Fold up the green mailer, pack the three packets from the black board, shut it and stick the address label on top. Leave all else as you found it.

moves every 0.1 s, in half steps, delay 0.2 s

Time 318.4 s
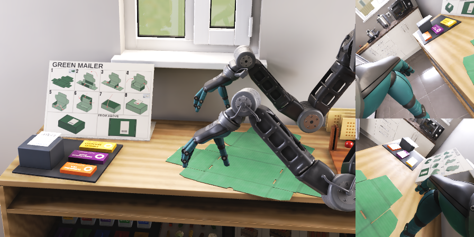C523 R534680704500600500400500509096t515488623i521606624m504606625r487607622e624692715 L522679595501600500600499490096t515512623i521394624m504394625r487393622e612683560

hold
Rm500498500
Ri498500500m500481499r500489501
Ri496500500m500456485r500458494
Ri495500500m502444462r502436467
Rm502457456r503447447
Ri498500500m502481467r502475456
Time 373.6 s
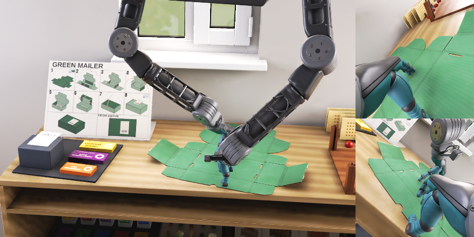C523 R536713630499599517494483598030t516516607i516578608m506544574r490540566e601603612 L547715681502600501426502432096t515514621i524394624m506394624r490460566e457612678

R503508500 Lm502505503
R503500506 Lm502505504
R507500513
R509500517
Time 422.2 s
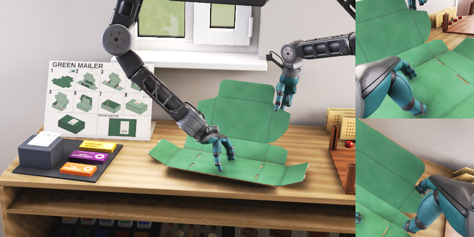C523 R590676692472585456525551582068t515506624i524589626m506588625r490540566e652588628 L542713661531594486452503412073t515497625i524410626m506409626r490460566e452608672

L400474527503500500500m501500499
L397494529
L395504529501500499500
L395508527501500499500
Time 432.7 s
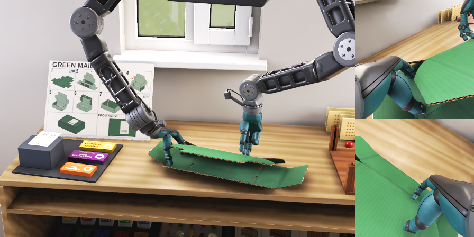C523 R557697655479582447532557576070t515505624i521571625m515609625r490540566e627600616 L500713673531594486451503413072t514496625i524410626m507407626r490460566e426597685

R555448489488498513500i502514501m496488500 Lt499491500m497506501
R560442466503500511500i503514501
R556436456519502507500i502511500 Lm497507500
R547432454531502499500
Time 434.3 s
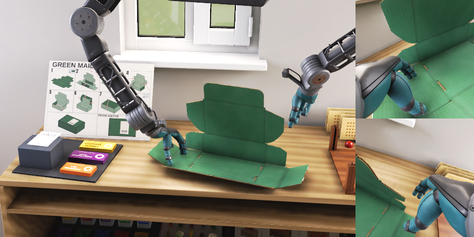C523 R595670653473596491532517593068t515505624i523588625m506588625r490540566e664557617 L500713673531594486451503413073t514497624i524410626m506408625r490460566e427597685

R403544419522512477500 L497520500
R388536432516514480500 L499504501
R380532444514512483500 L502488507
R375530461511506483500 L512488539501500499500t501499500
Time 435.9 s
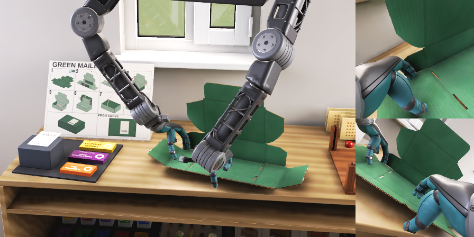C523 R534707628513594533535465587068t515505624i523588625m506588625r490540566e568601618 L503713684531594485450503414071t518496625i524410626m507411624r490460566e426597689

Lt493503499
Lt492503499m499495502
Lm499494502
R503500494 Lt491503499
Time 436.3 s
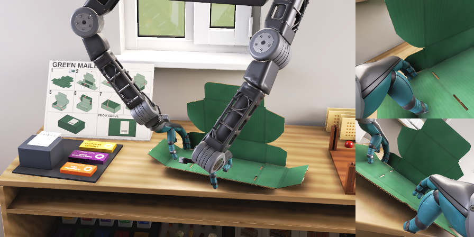C523 R534707628513594532535466587068t515505624i523588625m506588625r490540566e567601618 L503713684531594486450503413071t518497625i524410626m507412625r490460566e426597689

Lm499493502
Lt491503499
Lm499493502
Lt490504499m499493502
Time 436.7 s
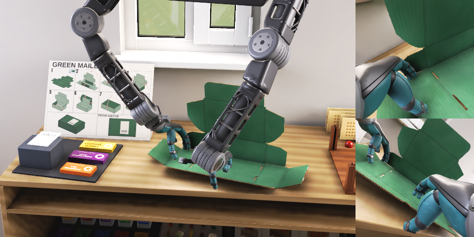C523 R534707627513594532535466587068t515505624i523588625m506588625r490540566e566601619 L503713684531594486450504413071t517496624i524410626m506411625r490460566e426598689

R504500498500498500500t500506500i500494500m500493500 Lm499492502
R501506499500488500500m500490500 L500528494500500500500
R500512497500476500500m500495500 Lt489504500
R497514500500472500500t500505500i500495500m500495500 L500530494500502500500
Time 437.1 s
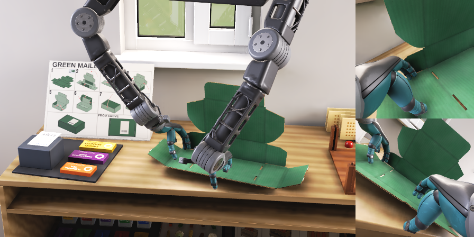C523 R534707628513594532534466587066t515506624i523587625m506587625r490540566e567601618 L503713684531594486451504413071t517496624i524410626m506411625r490460566e426598689

R499514501500470500500t500504500i500495500 Lt489505499m499492502
R499514501500470500500t500504500 L500530494
R501512501500474500500t500505500m500497499e541512495 Lm500491503
R506504517499486501500t501514498i500494499m500493498r500500498e556510487 Lt489506499
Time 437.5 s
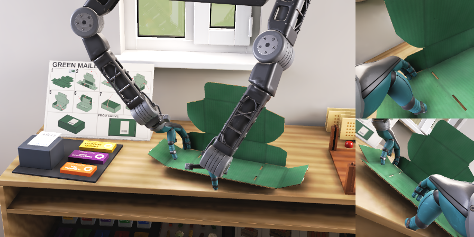C523 R532710628506594534516465592051t515513624i523580625m506579626r490540566e571602618 L503713684531594485451503413071t516496625i524410626m506410625r490460566e426597689

R511498535t502520497i499490499m500490498r500500497e562506484 Lt489506499
R500484544t500497500i500501500m500502500r500500501
R481472543r500500502 Lt488506498m500489502
R470464543t499486502m500507502
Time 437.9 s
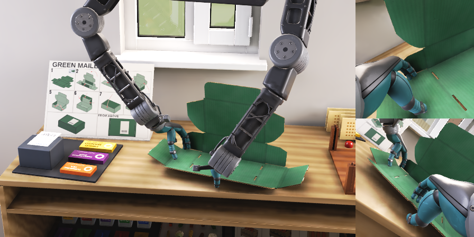C523 R532711631502594534505466594038t515522624i523575625m506574624r490540565e582604616 L503713684531594486451503413071t516496625i524410626m506411625r490460566e426597689

R464464543t500493501m500503501 Lm500488502
R464462543t501498500
R470464549t502501500 L500530494t488507498m500488502
R491468553501500499500t501503500 Lm500488502
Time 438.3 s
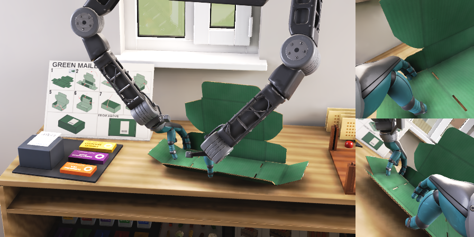C523 R526704641502594533505467594050t514512624i523577625m506578625r490540566e588603613 L503713684531594486451503413071t516496625i524410626m506411625r490460566e426597689

R513474559t501505500 Lt487508497
R526488566t502509500 Lm500488502
R527502567t502512500 Lm500488502
R526514560t502514500 Lt487509498m500488502
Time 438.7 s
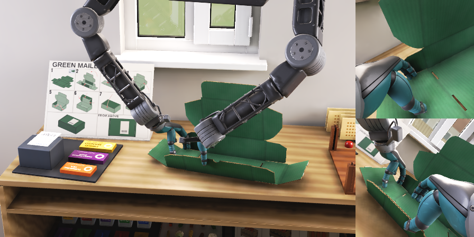C523 R523698650502594534505466594056t514507624i523578625m506578625r490540566e592603611 L503713684531594486451503413071t516496625i524410626m506410625r490460566e426597689

R522520549t502515500
R516516529t502515499
Rt501513499 Lm500488502
Rt501511499
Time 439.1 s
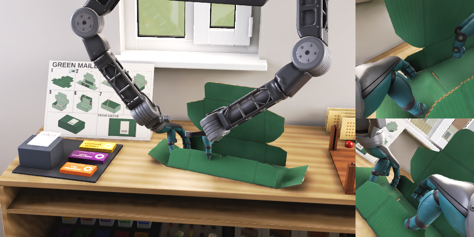C523 R528699664502594534505466594051t515512625i523578625m506578625r490540566e596605614 L504713684531594486451503413072t515496624i524410626m506409625r490460566e426598689

Rt500509499
Lm500487502
R508502497t499500500i500507501m500506500
R513494471t499491500i500513500m500513500
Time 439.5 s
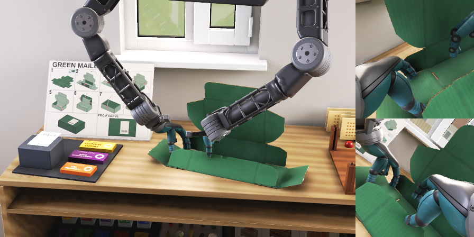C523 R528700665502594534505466594045t516518625i523578625m506578625r490540566e596605615 L504713684531594486451503413072t515496624i524410626m506410625r490460566e426598689

R521490443t498487500 Lt487508497
R536494430t498485500 Lm500486501
R549500437t498489499
R558506442t498493499
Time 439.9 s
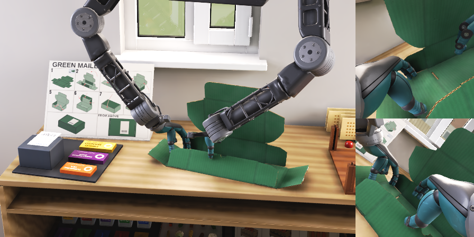C523 R529699661502594534505466594057t517514625i523587626m506586626r490540566e598604612 L504713684531594486451503413072t515496624i524410626m507410625r490460566e426598689

R557510449499500501500t498496499 Lt488507498m499489501
R543510469489508506500t499498500 Lt489506499m499490502
R528506488479516510500t500502501 Lt489505499m499491502
R518504495476518513500t501503501 Lt490504499m499492502
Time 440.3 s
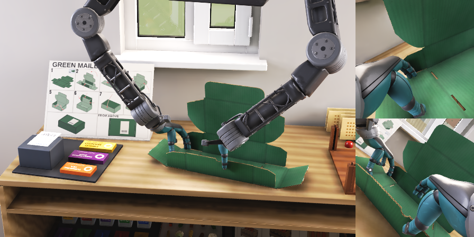C523 R541699647501594534506466594076t515500624i523590625m506591625r490540566e606600609 L504713684531594486451503413073t514496623i524410626m507406625r490460566e427598689

R521506495478518512500t501504500
R523508497476520510500 Lt490504498m498493502
R523508497475520512500t500502500 Lm498494502
R521508498476518513500 Lt490503499m498495502
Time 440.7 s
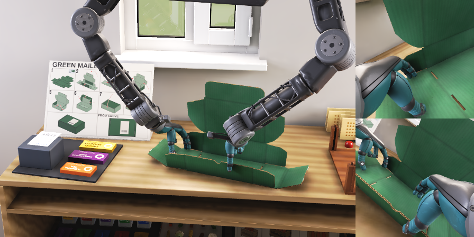C523 R545701644497598520518481596075t515501624i523590625m506591625r490540566e610597606 L504713683531594486451503413073t515496623i524410626m507406625r490460566e426598689

R521514498478518512500 Lt490503499
R517534497483514509500 Lm498496502
R516550498490508504500 Lm498497502
R510542501496504502500t499502500 Lt491502500
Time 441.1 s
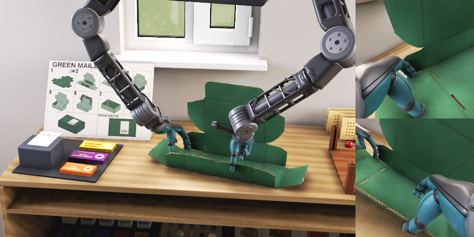C523 R549703643489599503533501594073t515502624i523590625m506591625r490540566e614595604 L504713683532594486451504413073t515496623i524410626m507406625r490460566e427598689

R506528503 Lt491501500m498498502
R504522501 Lm497499502
R503522503 L499524499t491501500
R503518500 L499504499t491500500m497500502
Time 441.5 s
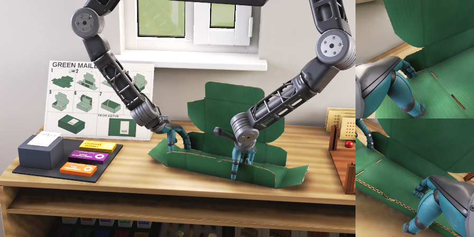C523 R550712642485599497538508592073t515503624i523590625m506591625r490540566e611598607 L504713683532594486451504413073t515496623i524410626m507406625r490460566e427598689

L494484497503502503500t492499500
Rt500501501m500503503 L483474495514502502500t496499500m499501501
Rm499504503 L474472489528502502500t506501501m501503499
Rm499504504 L471478484534502502500t508502502m502503499
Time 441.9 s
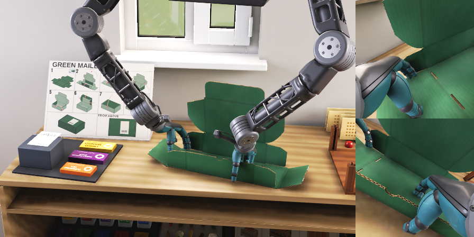C523 R551713643487599499538506592071t515503624i523590625m507588623r490540566e610599607 L503712683530594487450504413073t507496623i524410626m504406627r490460566e425597689

Rm499505504 L470482477531502502500m502502498
L455492457521502501500m501501499
Rt500500499m499506503 L446500435t502500500
Rm499507503 L456508419
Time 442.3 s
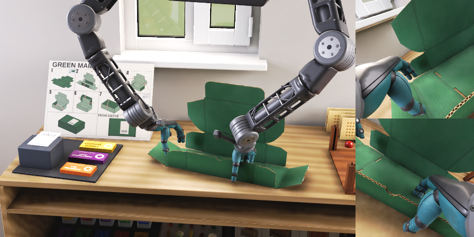C523 R551713643487599499538506592071t515504625i523590625m506588624r490540566e610599607 L497707681529596508449522417073t513497625i524410626m506409626r490460566e424595684

Rt501499499 L480514417
Rm500507503 L527514437
Rm500508503 L557512466
L544506489
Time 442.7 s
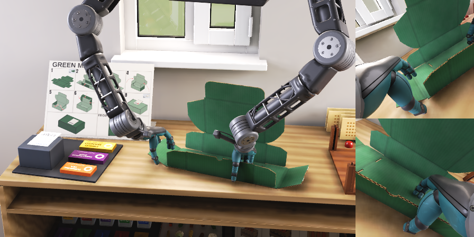C523 R551713643487599499538506592071t515503624i523590625m506589624r490540566e610599607 L488708664529595511448525418073t515497625i524410626m506409625r490460566e427595677

L513502498
Rm499509503
Rt500500501
Rm499509503
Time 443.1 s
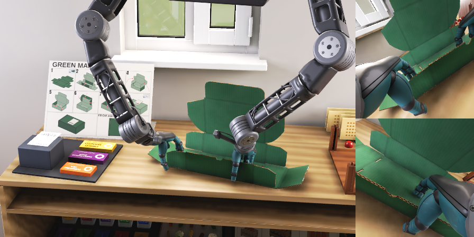C523 R551713643487599499539506592072t516503624i523590625m506589625r490540566e610599607 L496709659529595511448525418073t515497625i524410626m506409625r490460566e433598674

Rt499500501m499510503
L497502506
Rt499501500
L496502504
Rt500501500i500497500m500501501
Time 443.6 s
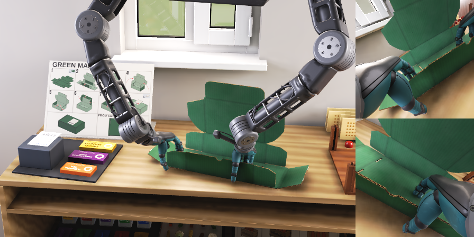C523 R551712642487599500538505592073t515502625i523590625m506590625r490540566e610599607 L496709660529595511448525418073t515497625i524410626m506409625r490460566e432598674

Rt501506500i500495500m500497500r500500498
Rt501508501i500494501m500495500r500500497 L501500501
Rt501505501i500497501m500497501
Rt500503500i500496500m500496501r500500497
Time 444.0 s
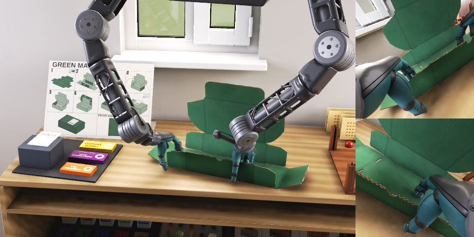C523 R551713642487599500539505592072t514503625i523589625m506589625r490540566e610599607 L496710660529595511448525418073t515497625i524410626m506409625r490460566e432598674

Rt500500499i500498500r500500497
Rt500498499i500499500m499498502 Lt500497500i500503500m500503500
R500516494r500501499 L506502508500512500500t500496500i500504500m500505500
R500522494t500499500i500499500m499497502r500501501 L516504518500528500500t500496500i500504500m500505500
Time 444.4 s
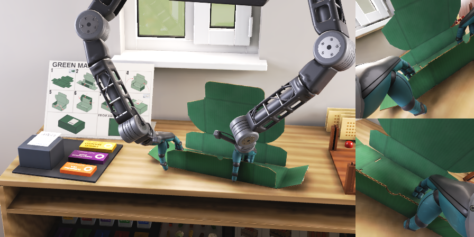C523 R551713643487599499539506592062t515509625i523584626m507586623r490540562e610599608 L496709660529595511448525418073t515497625i524410626m506409625r490460566e432598674

Rr500500502 L525502529500536500500t500496500i500504500m500505500
L533500532500538500500t500496500i500504500
Rr500499502 L548500540500528500500t499500500i500499500m500501500
L562498548500514500500t500493500i500503500m500504499r500500499
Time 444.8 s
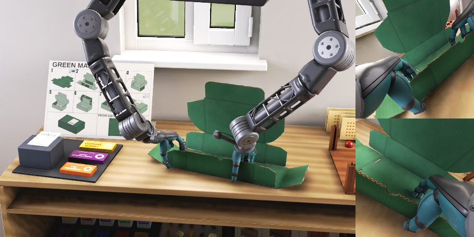C523 R551713644487599500539505592063t515506625i523583625m507586623r490541562e609599608 L500710663530595506435525428064t515493625i524414626m506415625r490460566e430598680

L574496538500506500500t501481498i499508499m500508498r500500497
Rr500500501 L577496518t502469496i499514499m500514497
L526494508t500501500i500499500m500497501r500500501
L455490507t500512501m500493502r500500502
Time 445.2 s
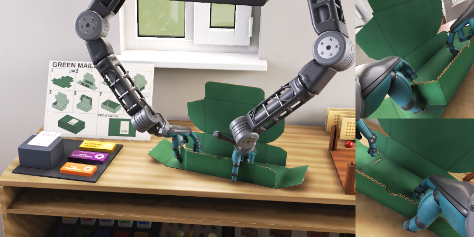C523 R551713644487599501539505592062t515507625i523583625m506585623r490540564e609599608 L512710672530595502425525438055t515489624i523418625m506420625r490460565e431601686

R498522493 L420490520497500503500t500521502
L430490536493502507500t500509500
L448492555489504512500t500501500
L461496565485504516500
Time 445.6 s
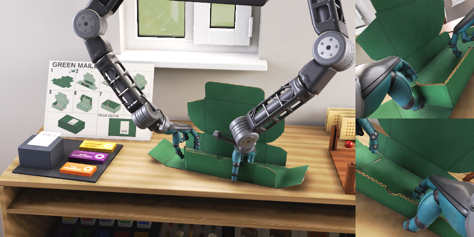C523 R551713644487599501539504592063t515507625i523583625m506585623r490540564e609599608 L509708675529596501425524438056t515489625i523418625m506418625r490460566e427598689

L471496571483504517500
L473496571483504517500
L473496571485504519500
L478496570485504519500
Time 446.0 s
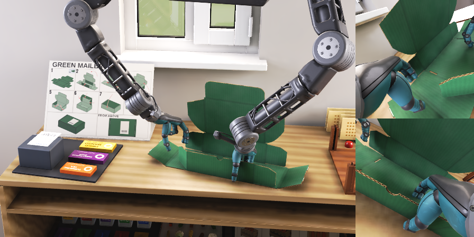C523 R551713644487599501539504592062t515507625i523583625m506585623r490540564e609599608 L499707688519598490421509439058t515490625i523417625m506417626r490460566e419591697

L497504558489504512500
L521516545
L536522532
L539524532
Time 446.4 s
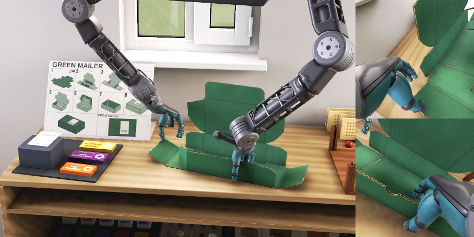C523 R551713644487599501539504592062t515507625i523582625m506585623r490540564e609599608 L495707702507598480419493441058t515490625i523417625m506417626r490460566e417588706

L539520517
L538514498e529526511
L538512486e527524506
L538512486e527524501
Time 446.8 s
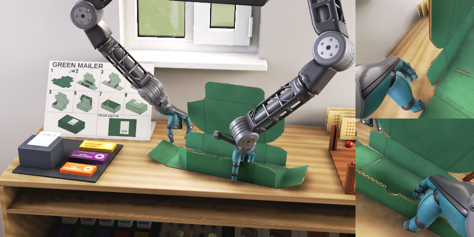C523 R551713644487599501539504592062t515507625i523582625m506585623r490540564e609599608 L504712708507598479419493441058t515490625i523417625m506417626r490460566e423594710

L515506470e511512486
L485500449e492498468
L462498442e479488461
L452496446e474482461
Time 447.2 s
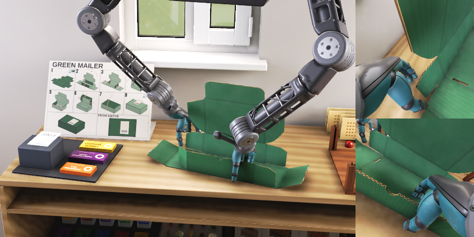C523 R551713644487599501539504592062t515507625i523582625m506585623r490540564e609599608 L511713705507598480419493441057t515490625i523417625m506418625r490460566e428598710

L460494446e478484462
L473492438499500499500e485488464
L490492435500498497500e495494465
L503492433498498496500
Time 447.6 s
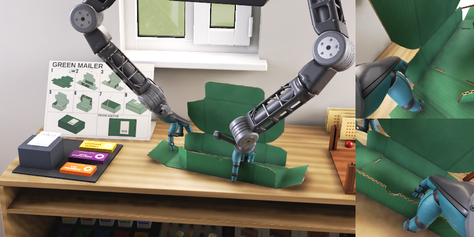C523 R551713644487599501539504592062t515507625i523582625m506585623r490540564e609599608 L503713692507598479419493441058t515490625i523416625m506417626r490460566e423595701

L516496443498490493500
L520498458500478489500i501503500
L522498466500472489500
L522500471500468489500
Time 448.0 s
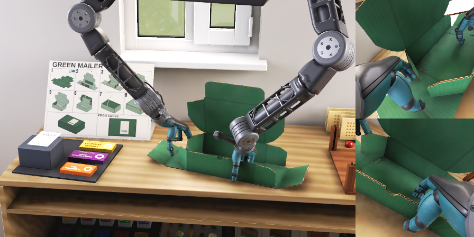C523 R551713644487599501539504592062t515507625i523582625m506585623r490540564e609599608 L504711679511597479422496438058t515490625i523416625m506417626r490460566e423595693

L528500474501468487500
L532498472500468489500
L538500475500468492500
L542502476500470494500t501499500
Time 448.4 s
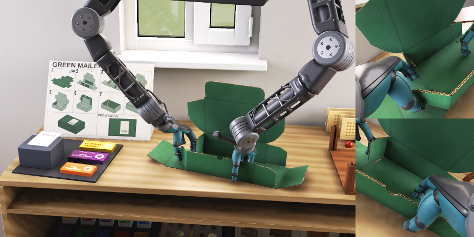C523 R551713644487599501539504592062t515507625i523582625m506585623r490540564e609599608 L510711673524596483438502422057t515490625i524418625m506417626r490460566e428598685

L529502484499480499500i500499500
L513500493t503500500
hold
L500500500t504500500i500498500
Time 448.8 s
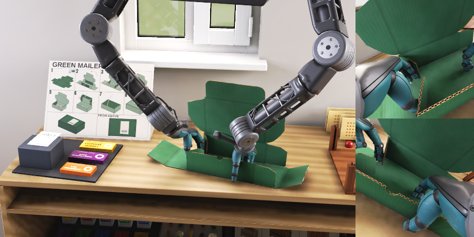C523 R551713644487599501539504592062t515507625i523582625m506585623r490540564e609599608 L517711668531594488455504411057t513489624i524419625m506417626r490460566e435601677

hold
hold
Lt503501500i501498500
Lt503504500i501495500m500497500
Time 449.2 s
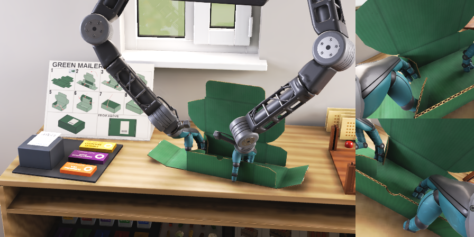C523 R551713644487599501539504592062t515507625i523582625m506585623r490540564e609599608 L518711668531594489456504410056t514489624i524418625m506417626r490460566e435601676

L510502498500498500500t504518500i501481500m500485500
L523504497501496499500t504524499i500478499m500482500
L531504496t503524497i499480498
L532502495499496499500t503517496i499486496
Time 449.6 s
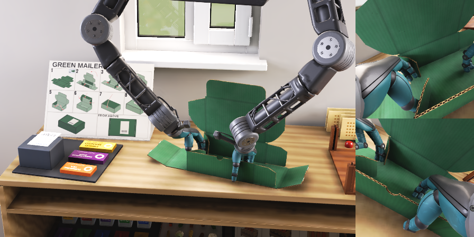C523 R551713644487599501539504592062t515507625i523582625m506585623r490540564e609599608 L519711668531594489456504410065t515492625i524412626m506413626r490460566e436601676

L530504495499496499500
L530504492500496497500t501504499
L520502494t500489503i500505502m500504500r500500499
L507500496t500472505i500514505m500511500r500500497
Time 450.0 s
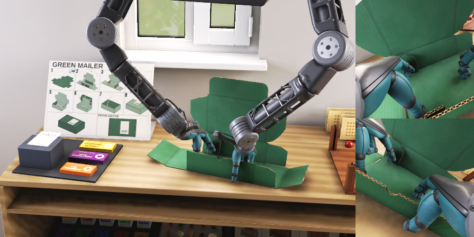C523 R551713644487599501539504592062t515507625i523582625m506585623r490540564e609599608 L526712668533594490459505409096t516513623i523391623m506399626r490460566e441604674

Lt500457503i500522506m500518500
Lt501463500i499519504m500516499r500500497
Lt500486499i500510502m500505500r500500497
L497498500t499510500i500500499m500494500
